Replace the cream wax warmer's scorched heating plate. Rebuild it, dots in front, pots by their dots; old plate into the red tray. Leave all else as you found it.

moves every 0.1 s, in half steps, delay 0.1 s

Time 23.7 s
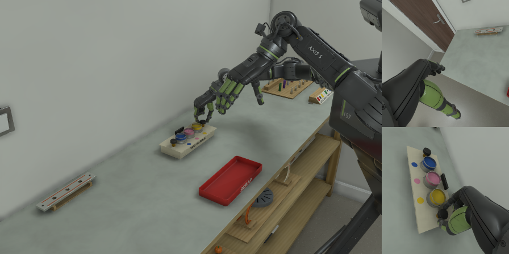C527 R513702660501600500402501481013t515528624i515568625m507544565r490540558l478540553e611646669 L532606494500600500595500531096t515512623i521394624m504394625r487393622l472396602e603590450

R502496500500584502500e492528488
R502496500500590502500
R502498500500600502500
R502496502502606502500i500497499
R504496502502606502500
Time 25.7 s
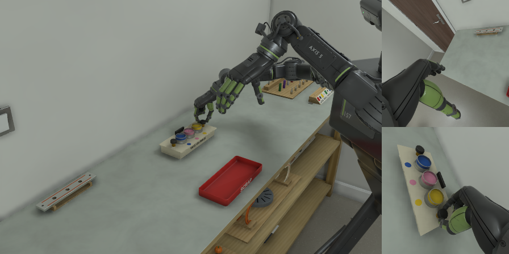C527 R513702660500600501402500479011t514529624i515567625m507544565r490541558l478541553e611644670 L532606495500600500595500531096t515512623i521394624m504394625r487393622l472396602e603590450

R504496498498548500500e514524496
R504498498500572500500i500499500e516546488
R502498498500578502500i500499500
R500496500500582502500
R502496500502590500500
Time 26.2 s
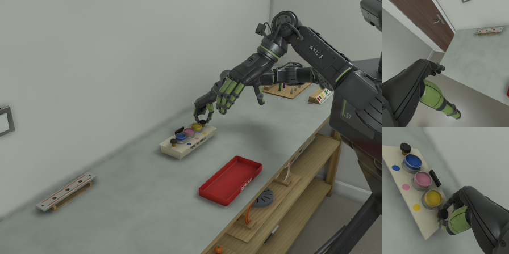C527 R513702659500600499401500514012t515529624i515568625m507544565r490541558l478540553e612651668 L532606494500600500595500531096t515512623i521394624m504394625r487393622l472396602e603590450

R502498500502600502500i500498500e455528475
R502498502500606502500
R504496502500608502500t500500501i500500501m500500506r500499504l501499504
R504496500502606502500t501502500i501497499m499500509r500499507l501499506
R502498498500604500500t501508498i501492498m499500505r499500504l501500503
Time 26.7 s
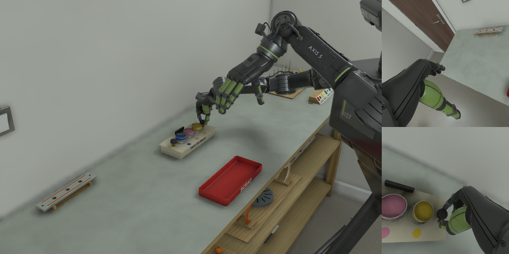C527 R513702659500600500453500588013t514528624i515567625m507543566r491541559l478540554e599659660 L532606495500600500595500531096t515512623i521394624m504394625r487393622l472396602e603590450

R502498496500542500500t502512497i502488497m500501498r499501498l500501498
R502498498500456498500m500500497r500500497l501500497
R504498502500406498500i501488497m500500497r500500497l501500498
R504496500500394500500t502511497i501488497m500500497r500501497l501501498
R502498498500394500500i501489497r500501497l500500498
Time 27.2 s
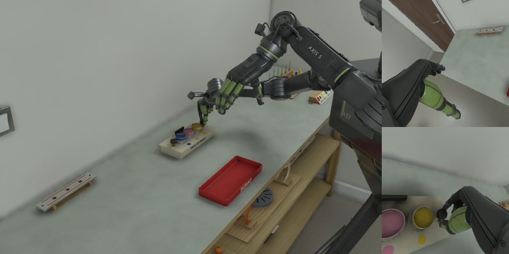C527 R513702659500600500459500591010t515530624i516565625m506544569r490541561l479539555e598661658 L532606495500600500595500531096t515512623i521394624m504394625r487393622l472396602e603590450

R500498496498394498500t500511497m500500497l500500498
R502496494498400498500t499511497m500500497r500501498l500500498
R502498494498410500500e527464521
R502498496500418500500t501507498i502491498
R504496498500424500500t502502500i500497500m500500501r500499500l500500501e496468510
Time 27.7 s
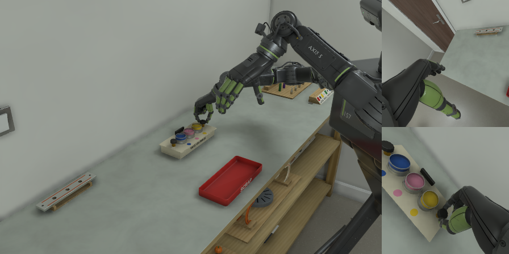C527 R513702660501600500402501520009t513531624i515566625m507544564r490542557l479540552e612648669 L532606495500600500595500531096t515512623i521394624m504394625r487393622l472396602e603590450

R504498498498426500500t502499500i500501500m500500502r500499501
R504496498498446500500t502498500i500503500
R504496498500502500500
R504498498500552500500i500501500e516528494
R504498498500574502500e514550486
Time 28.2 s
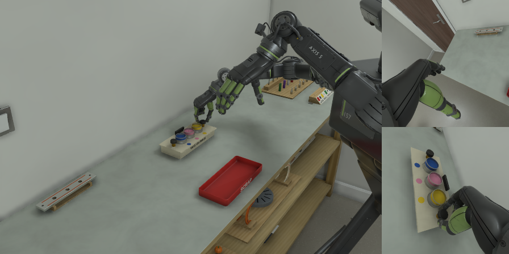C527 R513702660500600500403500474014t514528624i515569625m507544566r490541558l478540553e610644670 L531606494500600500595500531096t515512623i521394624m504394625r487393622l472396602e603590450

R502496500500580502500t500498500m500500502r500500502l500500502
R500496500500582502500
R500496500500590502500
R502498500500600502500i500499500l501499501
R502498502500606502500e435540460
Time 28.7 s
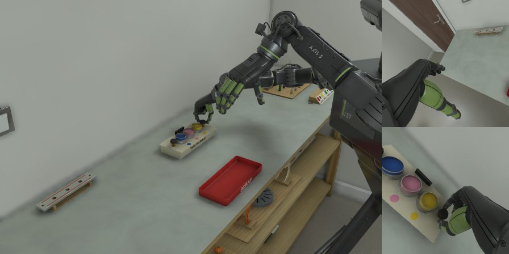C527 R513702659500600500412500548015t515526624i515569625m507544568r490541560l478540555e609652667 L532606495500600500595500531096t515512623i521394624m504394625r487393622l472396602e603590450

R502496502502608502500t500502501m500500507r500499506l501499505
R502496500500608500500t501502500i501496499m500500506l500500504
R502498498500604500500t500501500i500497500
R502498496500570500500t500503499i500497499
R504498496t501507499i501494499m500500499r500500498l500500499
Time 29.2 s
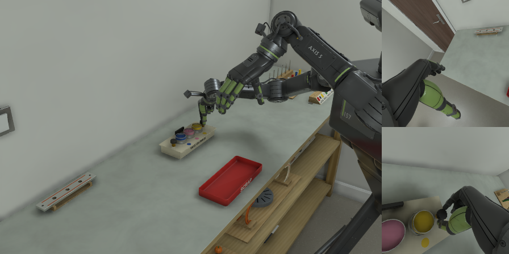C527 R512702659499600500492500600013t515527624i515566625m507544573r490540566l479539559e590664651 L532606495500600500595500531096t515512623i521394624m504394625r487393622l472396602e603590450

R506500498500504498500t501512497i501488497m500500497r500500497l501500497
hold
Rt501511497i501488497m500500497r500500497l501501497
R504498498500498500500m500500497r500500497l501500498
R504498500500464500500i502488497m500500497l500500498
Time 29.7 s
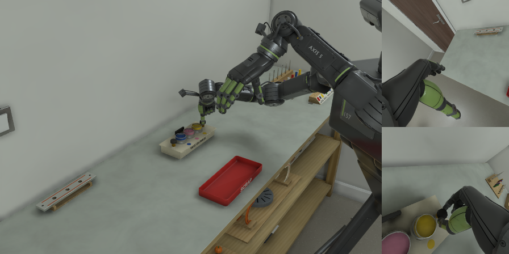C527 R512702659500600500504500600010t515530624i515566625m507544571r490540563l479539556e586665648 L532606495500600500595500531096t515512623i521394624m504394625r487393622l472396602e603590450

R504498502500422500500m500500497r500500497l500500498
R506498500500398498500t500509497i502490497m500500497l500500498
R504498498500394498500t499511497i502489497m500500497r500501497l500501498
R502498496498392498500m500500497l500501498
R502498496498392498500r499501498
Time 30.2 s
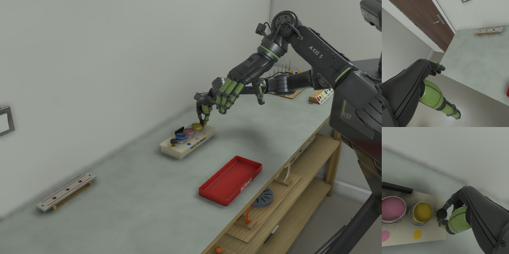C527 R513702659500600501440500580010t517530624i515566625m507544566r491540559l479540553e602657662 L532606495500600500595500531096t515512623i521394624m504394625r487393622l472396602e603590450

R504498496498400500500m500501498r499501499l500501499e545460529
R504498496498412500500e527462521
R504498496498418500500t500506499i501491498e510464514
R504498498500422500500t501501500i500498500m500499501
R504498500500426500500t501498500i500501500r500499500l500499500
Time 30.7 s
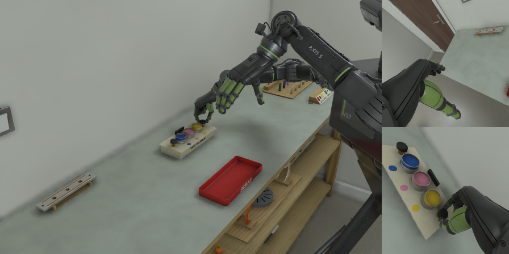C527 R513702660501600500400501504010t514531624i515566625m507545563r490541557l478541551e612645670 L532606495500600500595500531096t515512623i521394624m504394625r487393622l472396602e603590450

R504496500498450502500t501498500i500502500
R502496498498508502500
R502498498500556500500e514522496
R504496498500574500500i500499500e512542488
R502494500500580502500
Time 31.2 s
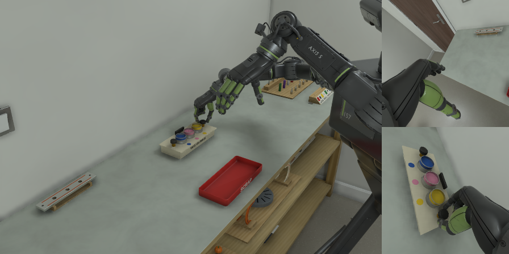C527 R513702659501600500401501488013t515528624i515569625m507544564r490540557l478540552e612646670 L532606494500600500595500531096t515512623i521394624m504394625r487393622l472396602e603590450

R500496500502582502500
R500498500502592502500i501498500
R502496502500602502500
R502496502500606502500e435542458
R502496502502608502500t500501501m499500510r500500509l501499508
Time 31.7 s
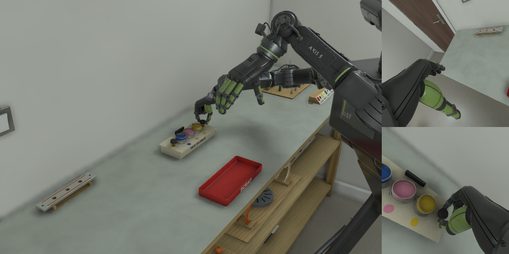C527 R513702659500600499424501565013t515528624i515569626m507544564r490540557l478540552e606653665 L532606495500600500595500531096t515512623i521394624m504394625r487393622l472396602e603590450

R502496500502606502500t500503500i500495499
R502498498500596500500t501508498i501491497m500500505r500501505l501500504
R502498496500526500500t502512496i501487496m500500497r500501497l500501498
R504498500500444498500i501489497m500500497r500500497l501500497
R506498502498402498500m500500497r500500497l501500498
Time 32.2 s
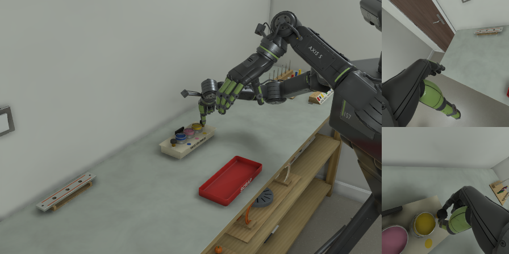C527 R512702659500600501490499599010t514530624i515566625m506543571r490541563l479540557e590663652 L531606494500600500595500531096t515512623i521394624m504394625r487393622l472396602e603590450

R504496498498392498500t501511497m500500497r500500497l500501498
R502496496500392500500l500500498
R502498494500394500500t499510498i502488497m500500497r500501497l500500498
R502498494498402500500t499510498m500500497r500501497l500501498e541462527
R504496496498412500500
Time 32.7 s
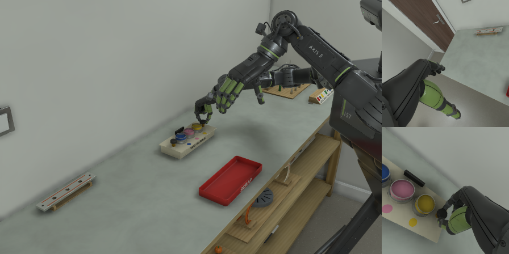C527 R513702660500600501413500549009t515530623i515566625m506543566r490541559l479540554e609651667 L532606495500600500595500531096t515512623i521394624m504394625r487393622l472396602e603590450

R504498496498420500500t501506498i502492498r500500499l500500499e510464514
R504498496498424500500t501501500i500498500m500500501r500500501l500499501
R504496498498426500500t502498500i500501500m500500502
R504496498498450500500i500502500r500500501
R502496498500508500500
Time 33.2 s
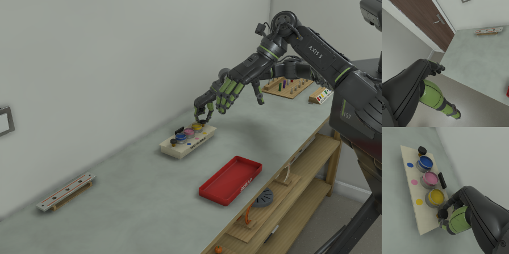C527 R513702660501600500403501476011t514529624i515567625m507543565r490541558l478540553e610643670 L532606495500600500595500531096t515512623i521394624m504394625r487393622l472396602e603590450

R502498500500556502500e516530494
R504496498500574502500e516548488
R502496498500580502500
R500496500500584502500i500499500
R500496502500592502500
